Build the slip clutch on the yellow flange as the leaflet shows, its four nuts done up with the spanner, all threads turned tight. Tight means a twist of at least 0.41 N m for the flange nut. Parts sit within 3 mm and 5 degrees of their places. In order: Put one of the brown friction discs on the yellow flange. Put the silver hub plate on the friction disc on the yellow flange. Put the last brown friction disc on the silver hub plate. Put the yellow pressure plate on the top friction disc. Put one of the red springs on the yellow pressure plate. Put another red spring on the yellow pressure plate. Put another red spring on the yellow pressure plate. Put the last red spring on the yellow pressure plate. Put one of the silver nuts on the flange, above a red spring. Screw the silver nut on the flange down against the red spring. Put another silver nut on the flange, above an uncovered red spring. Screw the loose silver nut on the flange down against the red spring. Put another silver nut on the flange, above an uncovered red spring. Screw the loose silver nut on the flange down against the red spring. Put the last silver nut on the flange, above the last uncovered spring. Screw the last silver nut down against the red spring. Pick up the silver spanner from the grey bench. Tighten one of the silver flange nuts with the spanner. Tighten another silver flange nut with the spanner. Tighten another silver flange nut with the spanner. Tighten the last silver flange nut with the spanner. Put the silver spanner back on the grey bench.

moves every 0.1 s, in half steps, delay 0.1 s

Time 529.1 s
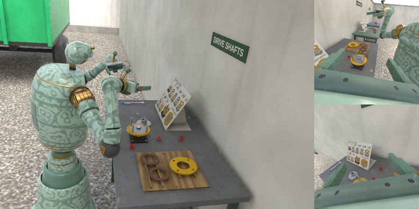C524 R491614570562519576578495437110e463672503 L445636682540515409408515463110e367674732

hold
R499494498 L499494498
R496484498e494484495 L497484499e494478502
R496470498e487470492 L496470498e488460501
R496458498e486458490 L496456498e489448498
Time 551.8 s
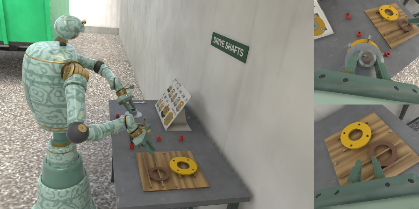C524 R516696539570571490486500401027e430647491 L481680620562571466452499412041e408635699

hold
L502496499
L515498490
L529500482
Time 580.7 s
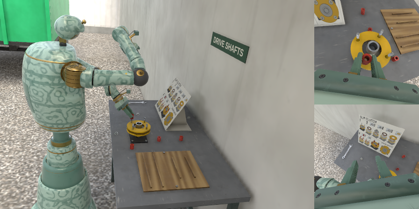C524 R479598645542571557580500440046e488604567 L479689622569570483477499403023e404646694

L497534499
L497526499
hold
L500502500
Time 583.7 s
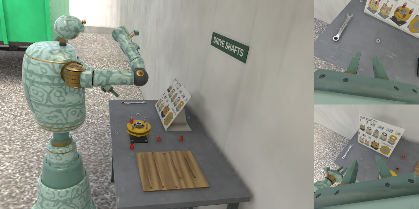C524 R478598645542571557580500440046e488604567 L441686701563571531544499410033e351636730

L442522613502472499500
L443524612502472499500
L447524602500472500500
L458524580500472500500
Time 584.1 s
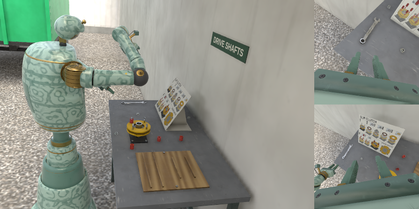C524 R478598645542571557580500440046e488604567 L429691725556571543562498422033e336629731

L470524555500476500500
L485516527501486502500
L496506508
hold
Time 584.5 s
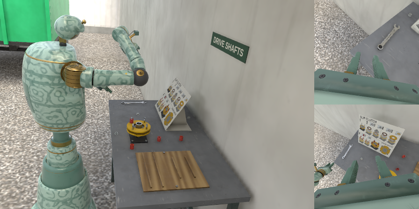C524 R479598645542571557580500440046e488604567 L422696738548571552574499433033e332628731

hold
hold
hold
B501494500
B504483500
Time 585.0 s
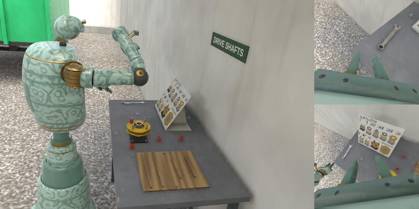C524 R479598645542571557580500440046e488604567 L422696738548571552574499433033e332628731

B506471500
B508461501
B510452501
B512445501
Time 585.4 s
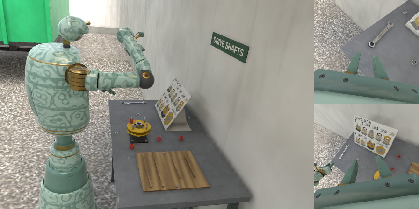C524 R488598635542571557580500440046e496604559 L431696728548571552574499433033e340628723

B513440500
B514437500
B514437501
B513439501
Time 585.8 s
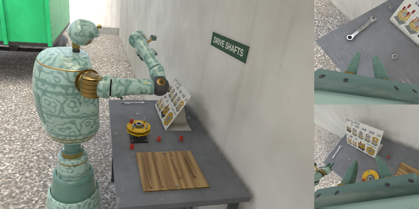C524 R507598615542571557580500440046e514604540 L450696709548571552574499433033e358628704

B512443501
B511449501
B509458500
B507468500
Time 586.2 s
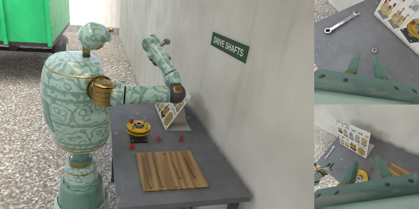C524 R524598598542571557580500441046e532604522 L467696691547571552575499434033e375628685

B505479500
B502491500
hold
hold
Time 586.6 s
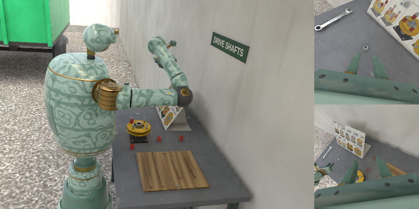C524 R529598592542571557580500441046e539604515 L472696685547571552575499434033e382628678

hold
hold
R503526515500498500500
R503554537502496499497
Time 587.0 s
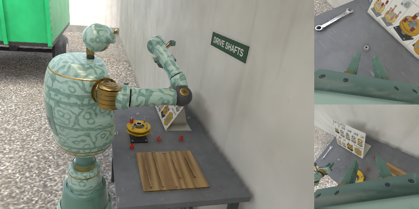C524 R529599593542571557580500441046e538604515 L472696686547571552575499433033e382628678

R502580552503498498500
R503596557507500495500e472616541
R499604552512506492500e460630537
R497606546515514487500
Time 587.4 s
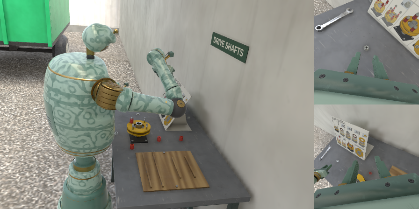C524 R530617604543568559581500441043e535622523 L472696686547571552575499434033e382628678

R493608539519518485500
R493610532520520484500
R492612520519516482500
R491614511514508485500
